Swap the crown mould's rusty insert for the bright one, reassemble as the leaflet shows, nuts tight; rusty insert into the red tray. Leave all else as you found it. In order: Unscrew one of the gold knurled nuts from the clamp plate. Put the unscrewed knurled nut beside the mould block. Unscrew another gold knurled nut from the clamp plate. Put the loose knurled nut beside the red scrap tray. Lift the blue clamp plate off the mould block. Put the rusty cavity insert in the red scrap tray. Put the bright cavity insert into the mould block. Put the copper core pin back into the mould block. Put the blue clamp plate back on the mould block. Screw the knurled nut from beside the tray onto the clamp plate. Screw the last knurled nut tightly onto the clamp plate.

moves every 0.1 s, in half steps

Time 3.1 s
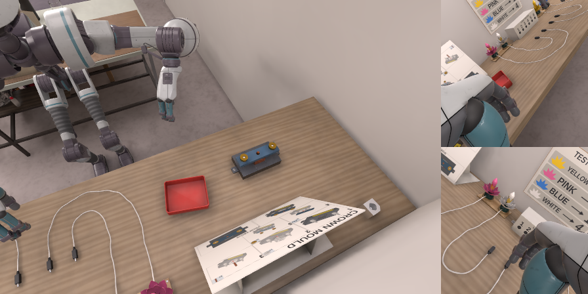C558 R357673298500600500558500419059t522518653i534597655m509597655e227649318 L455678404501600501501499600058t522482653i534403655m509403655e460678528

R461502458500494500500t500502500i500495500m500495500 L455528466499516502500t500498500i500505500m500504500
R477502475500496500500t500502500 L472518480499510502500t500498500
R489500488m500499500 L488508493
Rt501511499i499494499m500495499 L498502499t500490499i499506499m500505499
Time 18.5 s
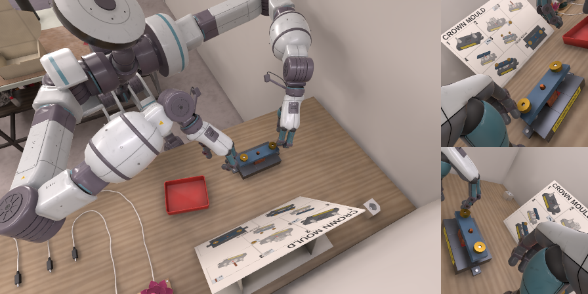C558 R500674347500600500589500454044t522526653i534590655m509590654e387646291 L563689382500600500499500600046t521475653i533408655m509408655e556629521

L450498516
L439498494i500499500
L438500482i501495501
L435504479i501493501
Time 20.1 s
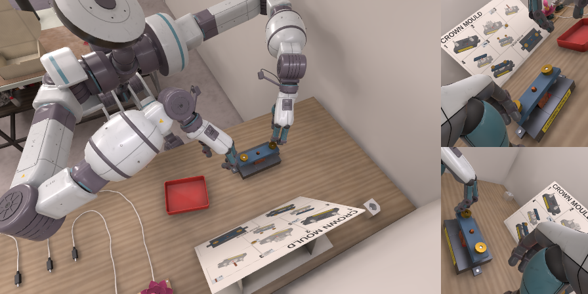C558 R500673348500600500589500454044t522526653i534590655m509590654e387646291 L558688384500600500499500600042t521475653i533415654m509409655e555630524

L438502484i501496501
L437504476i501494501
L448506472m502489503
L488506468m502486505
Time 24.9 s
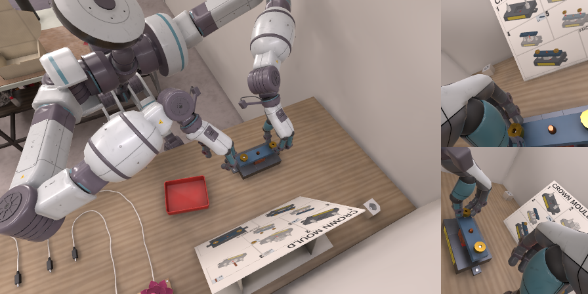C558 R500673347500600500589500453044t522526653i534590655m509590654e387646291 L554688371499600500425500566018t522462653i534424655m509424654e553603501

L501498498502428500500e489446420
L502500500501426498500
L502498500503428497500
L502498500504438499500
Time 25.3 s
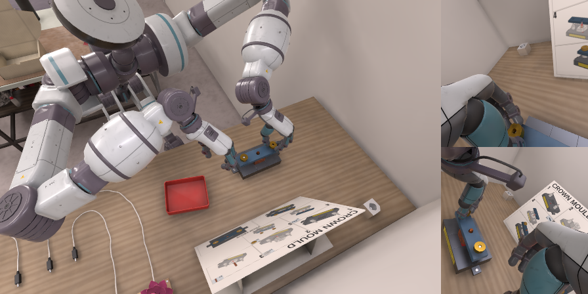C558 R500673347500600500589500453044t522526653i534590655m509590654e387646291 L554688371500600499402500518018t521463653i534425655m509424654e550591484

L502498500504450499500
L502500500502468500500
hold
hold
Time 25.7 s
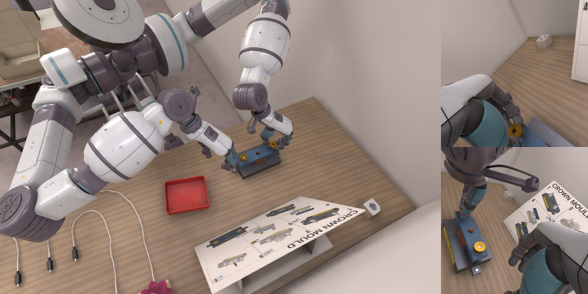C558 R500673347500600500589500454044t522526653i534590655m509590654e387646291 L554688371500600499400500499018t521463653i534425655m509424654e548587475

L500496502
L500492500
L500488500t504475492
L500484502
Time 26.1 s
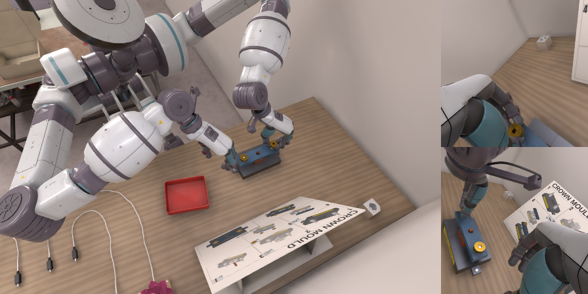C558 R500673347500600500589500454044t522526653i534590655m509590654e387646291 L554686371500600499400500499018t522463653i534425655m509424654e548586476

L503480503500508500500
L508480506500518500500
R505502503500506500500 L515488513500534500500
R512504505500514500500 L523496517500550500500
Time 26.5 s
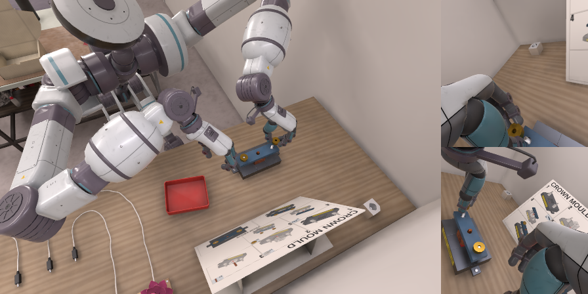C558 R501674347500600500587500451044t522526653i534590655m509590654e387646291 L556683373500600500402500518018t522463653i534425655m509424654e548588483

R523508511500524500500 L529502524498564500500
R532512515500536500500 L533504525498572500500
R542516519498548500500 L533506527498574500500e518598617
R548518519498556500500e595456536 L533506525496574501500
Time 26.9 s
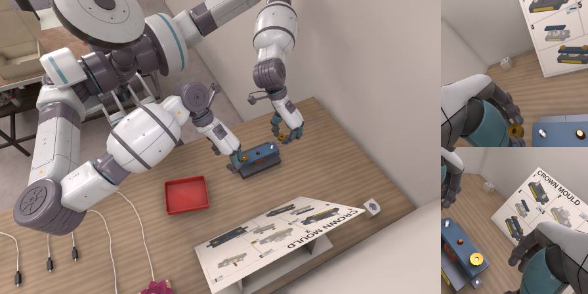C558 R508676350500600501569500428044t522526653i534590655m509590654e400644294 L563684378501600501424500564018t522463653i534425655m509424654e552603506

R548520521498556500500e589422542 L532506523496570501500e503584588
R546516520498554500500e580404550 L530504523498566500500e498566568
R541514517498552500500e573402556 L528506522498564500500
R543514516498552500500e571404563 L528514520497562503500
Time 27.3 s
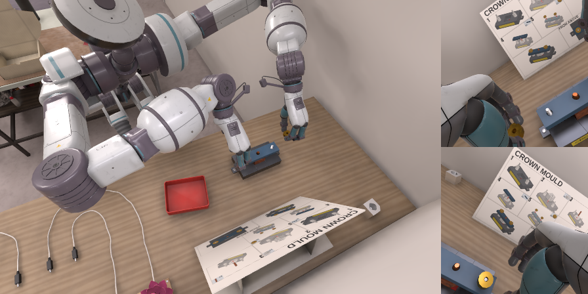C558 R517680354500600500535500406044t522526653i534590655m509590654e417627304 L570685383501600501463500593018t522463653i534425655m509424654e553619521

R541516517498550500500e570418567 L525532519497556503500
R539514515500544500500e562428567 L520562516498544500500
R531510511500536500500e547440558 L513580509498528500500
R520506507500526498500e537468542 L505576503500514502500
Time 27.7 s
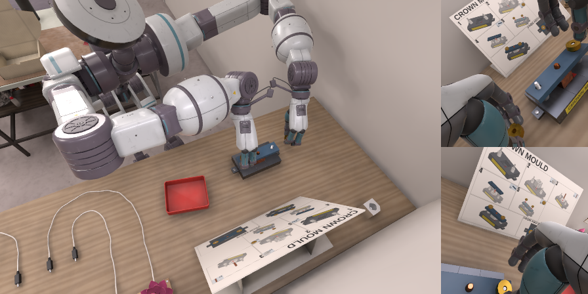C558 R525683357500600500505500400044t522526653i534590655m509590654e430611318 L573699386500600500490500600018t522463653i534425655m509424654e555629523

R511502503500514498500 L500558500i497513495m499510496
R504502501500506500500 L498536499
L498520500
L500508502
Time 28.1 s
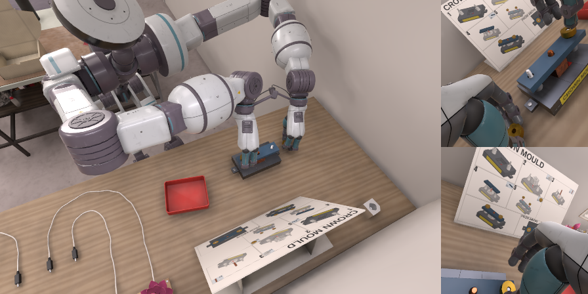C558 R526684357500600500500500400044t522526653i534590655m509590654e433610320 L573706385500600500491500600018t522462653i534424654m508424654e556630522

hold
hold
hold
R499502502
R496508507
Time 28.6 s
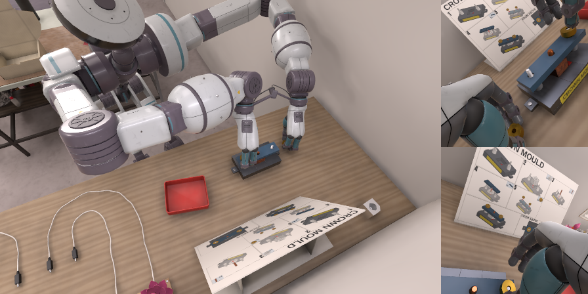C558 R526684358500600500500500400044t522526653i534590655m509590654e433610320 L573706386500600500491500600018t522462653i534424654m508424654e556630522

R493514512
R492520510
R494522508
R497522505
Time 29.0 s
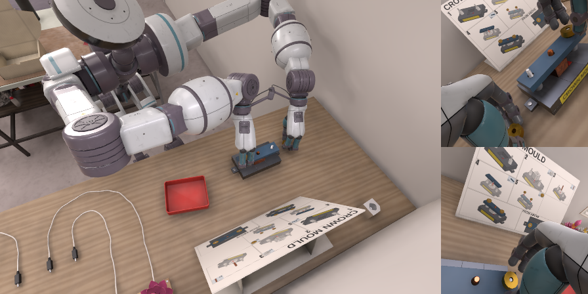C558 R524688360500600500500500400044t522526653i534590655m509590654e434612320 L573706386500600500491500600018t522462653i534424654m508424654e556630522

R502518508
R503510522
R511502530
R534500522
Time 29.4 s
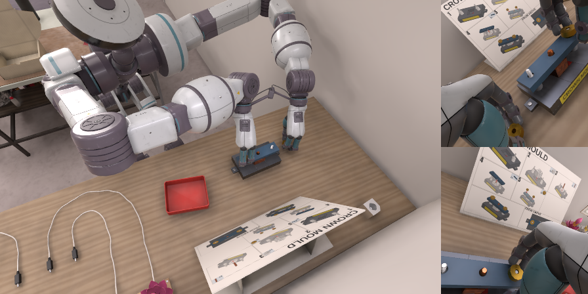C558 R526690364500600500500500400048t522526653i534592655m508595655e437614322 L573706385500600500491500600018t522462653i534424654m508424654e556630522

R548500521
R546502536m501492499
R522502546m501489498 L502502501498500500500
R480500538m500488498
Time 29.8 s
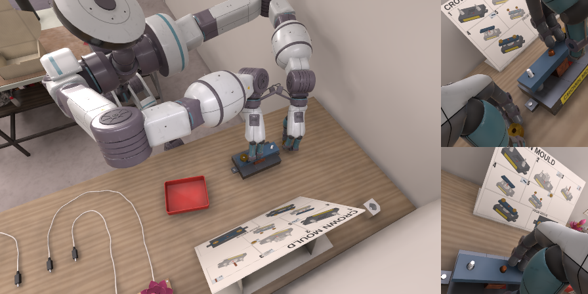C558 R533690371500600500501500400045t522525653i534590655m510592655e445616327 L574706385500600500491500600018t523462653i534424655m508424654e556630522

R449498517m499491498
R435498495
R432504482m499502501
R437506476m499505501
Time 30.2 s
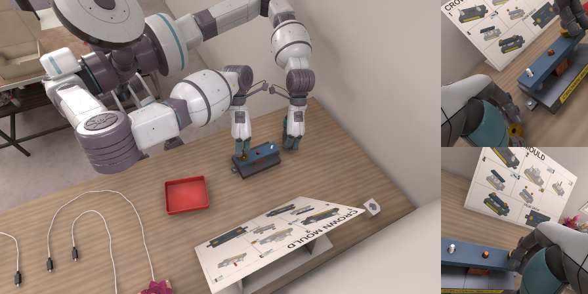C558 R520689371501600500501499400037t521525653i533581653m509585653e439615323 L573706386500600500491500600018t522462653i534424655m508424654e556631522

R451504469500502502500i500509501m500505501
R489504464i500511502m500504501
R525504469i500509501m500503501
R550502486i500501500
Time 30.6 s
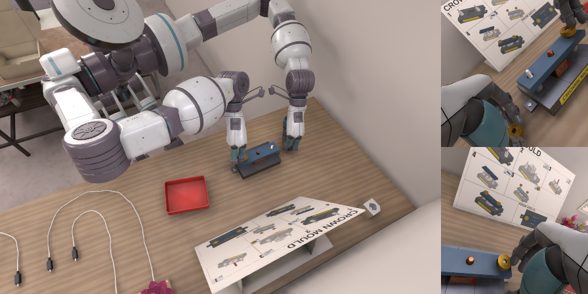C558 R519690364500600500500500400046t522526653i532594655m509590654e434616318 L573706385500600500491500600018t522462653i534424655m508424654e556631522

R564500499m500501500
R567500506i502494500
R558500517i501492500
R546500536i500497500m501493499
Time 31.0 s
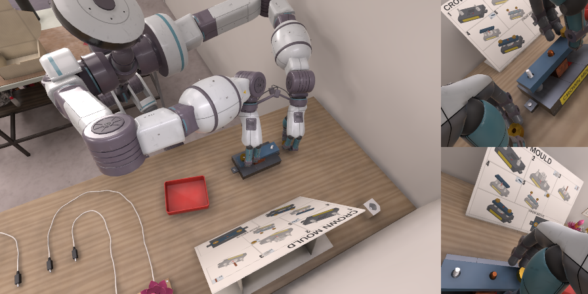C558 R531690365499600500500500400049t521525653i534590655m509599656e441618323 L573706385500600500491500600018t523462653i534424655m508424654e556631522

R520502547m501489498
R480500536m500488498
R449500517m499491498
R434500498 Lt501476492i497515495m500510496
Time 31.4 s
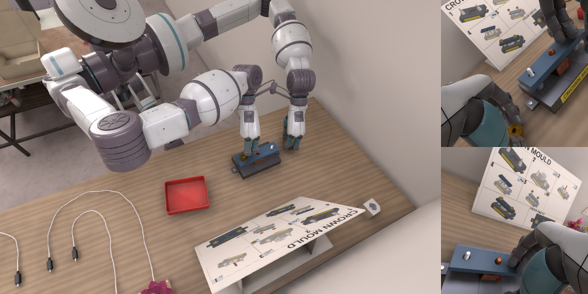C558 R527689372500600499502499400040t521525653i534590655m510582652e443618325 L574706386500600500491500600018t522462653i534424655m508424654e556631522

R430504484m499503501
R435506477m499506502
R449506469i500509501m500505501
R489504464i500512502m500504501
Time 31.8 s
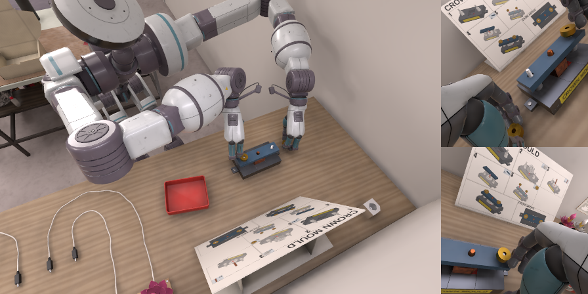C558 R516689368501600499501499400041t521526653i533585654m509587654e434618318 L573706386500600500491500600018t521462653i534424655m508424654e556631522

R527502469
R550502486i500501500
R562500499m500501500
R566500509i501494499
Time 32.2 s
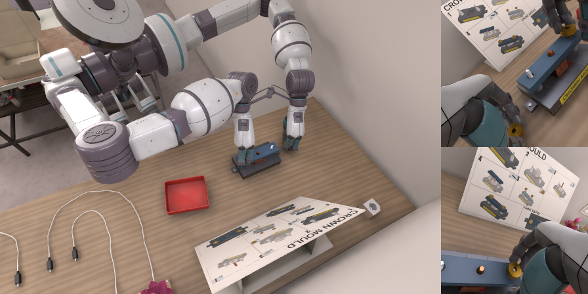C558 R526690364499600500500500400049t521525653i534594655m509594655e437619319 L573706385500600500491500600018t521462653i534424655m508424654e556631522

R560500518i501493499
R546500536i500497500m501493499
R519500545i500499500m500490498
R480500536m499489498
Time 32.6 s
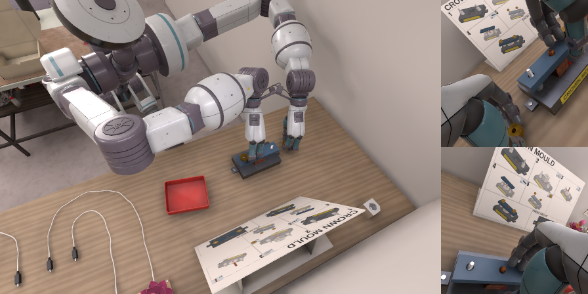C558 R533690370500600500501500400045t521525653i534590654m510592655e445621325 L574706386500600500491500600018t521462653i534424655m508424654e556631522

R449500519m499492498
R432500498i500501500m498494499
R428504483m498502501
R435506477m499506502
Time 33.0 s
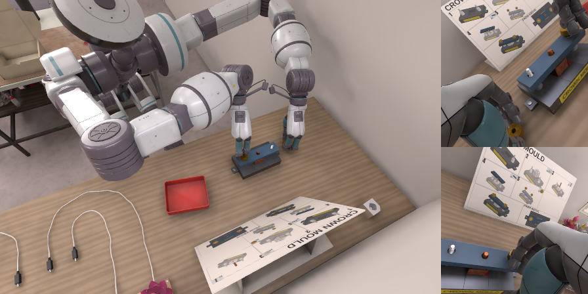C558 R520689371501600499502499400037t521525653i534581652m509585653e439620321 L573706386500600499491501600018t521462653i534424655m508424654e556631522

R449506469i500509502m500505501
R489506464i500512502m500504501
R527504469i500509502m500503501
R550500486i500501500
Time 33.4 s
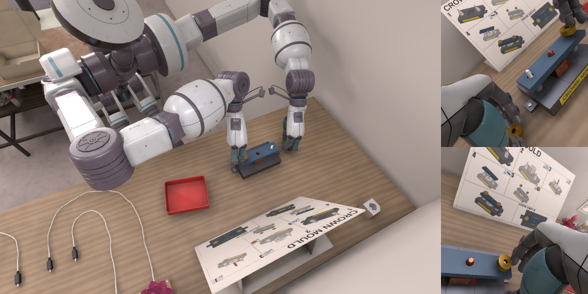C558 R519690364500600500500500400046t521526653i533594655m509590654e434622316 L573706385500600500491500600018t521462653i534424655m508424654e556631522

R560498502i501499500
R564500509i501495499 Lt504476492
R558500517i501493499
R546500536i500497500
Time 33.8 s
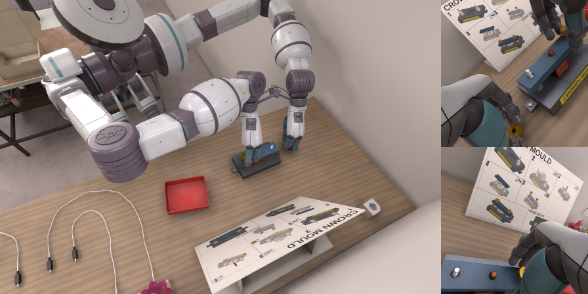C558 R530689364499600500500500400049t521525653i534591654m508599656e442623322 L573706385500600500491500600018t521462653i534424655m508424654e556631522

R520500547m501489498
R480500538m500488497
R449498517m500491498
R432500498m498493498
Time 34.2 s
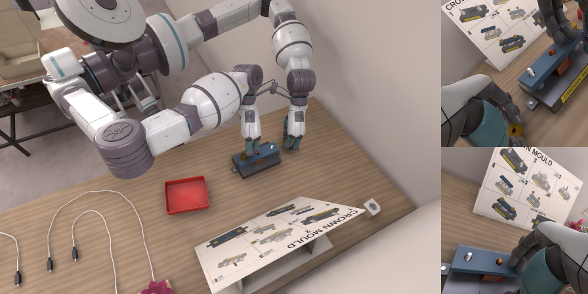C558 R528689372500600499502499400041t521525653i534590655m511582652e444623324 L574706386499600499491501600018t522462653i534424655m508424654e556631522

R424502486m496499500
R432506475m499506502
R451506469i500509501m499505502
R489506464i500511502m500505502
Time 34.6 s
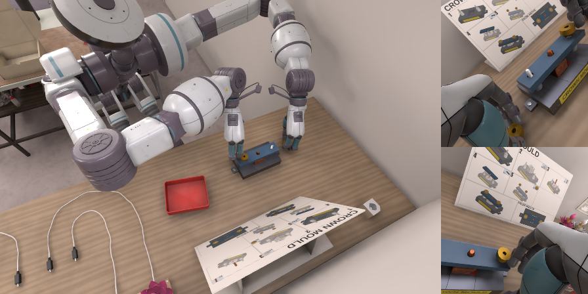C558 R516689367501600499501499400043t521526653i534589654m509587654e435624316 L573706385500600500491500600018t522462653i534424655m508424654e556631522

R526502471
R551500488i500501500
R560500502m500501500
R564500509i501493499
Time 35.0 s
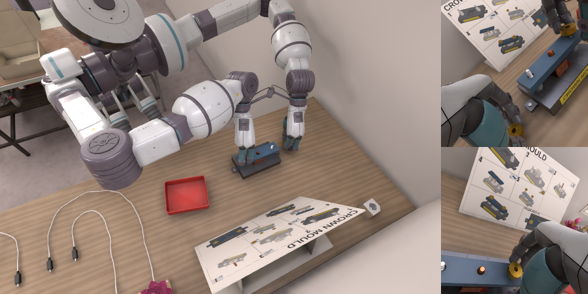C558 R526689364499600500500500400049t521525653i534594655m508595656e438625318 L573706385500600500491500600018t522462653i534424655m508424654e556631522

R556500517i500493499
R544500537i500497500m501492498
R517500545i500499500m500490498
R478500536i500501500m499490498
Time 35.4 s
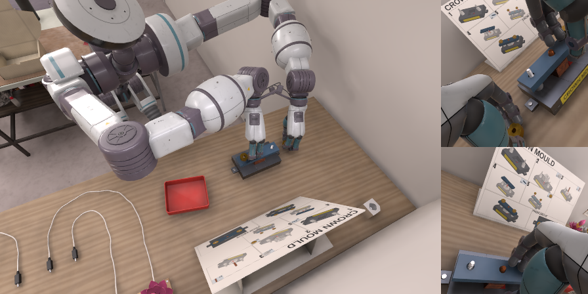C558 R533689371500600500501500400044t521525653i534589655m510590654e446626324 L574706386500600500491500600018t522462653i534424655m508424654e556631522

R448498515i500501500m499496499
R435502495
R432504482m499505502
R435506477m499508503
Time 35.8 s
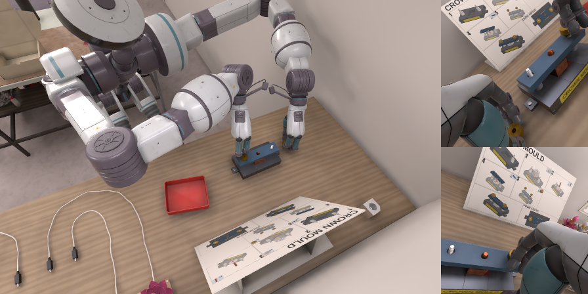C558 R520688371501600499502499400038t521525653i533581653m509587654e440626319 L573706386500600499491501600018t522462653i534424655m508424654e556631522

R452506471i500509502m500504501
R489504464i500511502
R525502469
R551500488i500501500
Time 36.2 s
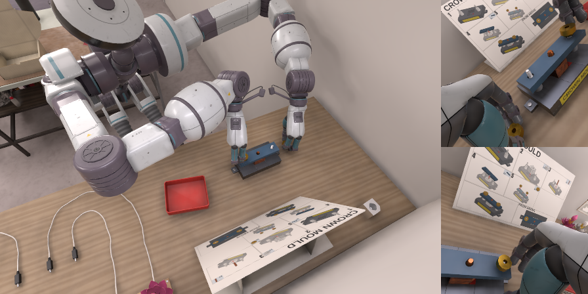C558 R518689364500600500500500400046t521526653i533593655m509590654e435628315 L573706385500600500491500600018t522462653i534424655m508424654e556631522

R552500493i501498500
R530502478i501493499
R506502468i500493499
Lt502477492i497516494
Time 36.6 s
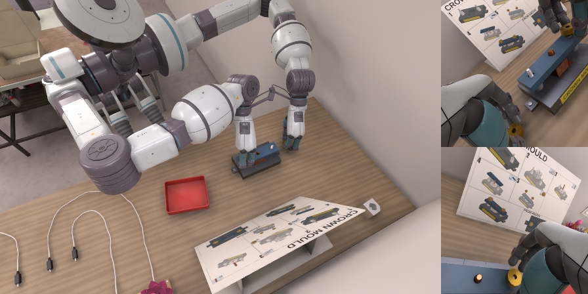C558 R525689360500600500500500400045t521525653i534590654m509590654e436628316 L574706386500600500491500600018t522462653i534424655m508424654e556631522

R498500492i500499500
Ri500501500
hold
Rt500503500i500498500m500498500e501490504
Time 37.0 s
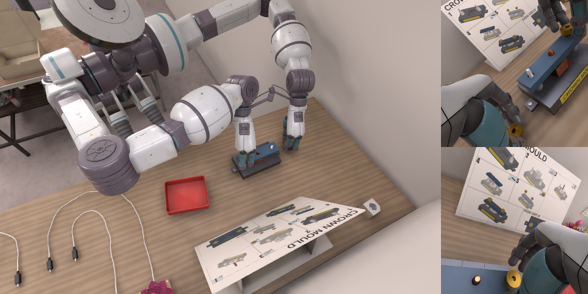C558 R525689359500600500501500400045t521525653i534590654m509590654e436628315 L573706386500600500491500600018t521462653i533424655m508424654e556631522

R500502500t500505500i500496500m500495500e499482504
R502502501t500505500i500496500e499478506
Rt500504500i500496500m500495500e500474508
R500498500t500504500i500496500m500495500
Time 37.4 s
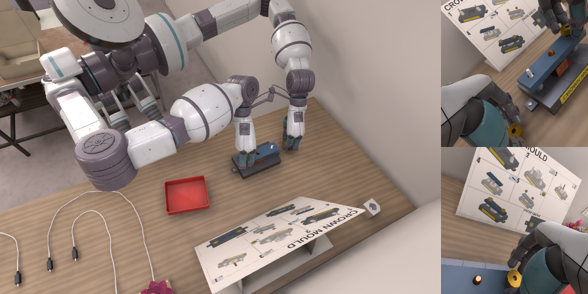C558 R525690359500600500500500400034t522531653i534585654m509584654e436624316 L573706385500600500491500600018t521462653i533424654m508424654e556630522

Rt500504500i500496500m500495500
Rt500504500i500496500m500495500
Rt500504500i500496500m500495500
Rt499500500i500496500m500495500
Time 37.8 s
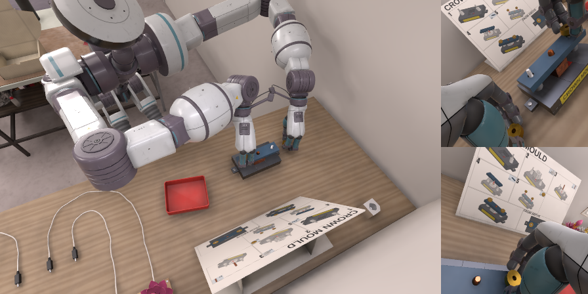C558 R525689359500600500501500400024t522534654i534580654m509578654e435623316 L573706385500600500491500600018t521462653i533424654m508424654e556630522

Rt500499500i500496500m500495500
Ri500496500m500501500
Ri500495500
R500500502500496500500t500504499i500499500m500498499e497484503
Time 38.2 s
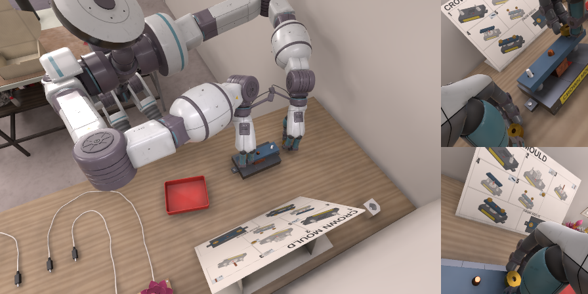C558 R525689359500600500501500400024t522533654i534576655m509578655e435623316 L573706385500600500491500600018t521462653i533424654m508424654e556630522

R500500502500484500500t501513497i499496498m500493498e489464505
R500500500500470500500t501515497i499495498m500492498e474460496
R500500500500456500500t501514497i499494498
R500498500500444500500t501516496i499493498m499491497e451492469
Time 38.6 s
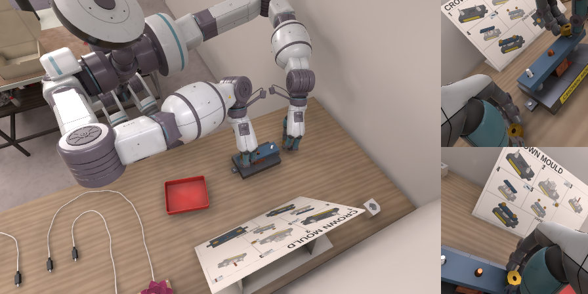C558 R525689359500600499521499402021t522536653i534576654m509577655e431617315 L573706386500600500491500600018t521462653i533424654m508424654e556631522

R500498498502434500500t501519494i498491497m499489495e444520456
R500498500502430500500t501521494i498490497m499488495
R500500498502428500500t502523492i498489496m500487494
R500498498502426500500t502524492i498488496e432524457
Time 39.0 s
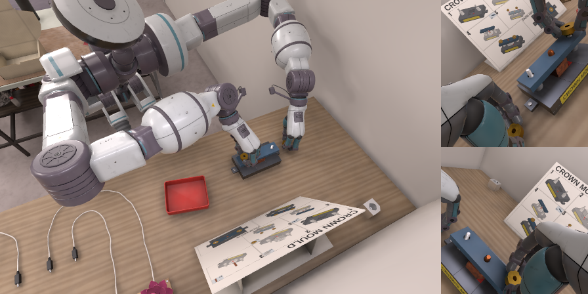C558 R525689359499600499566500425020t522536653i534576654m509576655e419621306 L573706386500600500491500600018t521462653i533424654m508424654e556631522

R500498500502426500500
R500498500502428500500e435528462
R500500498504428499500
R500498498504432499500e450532473
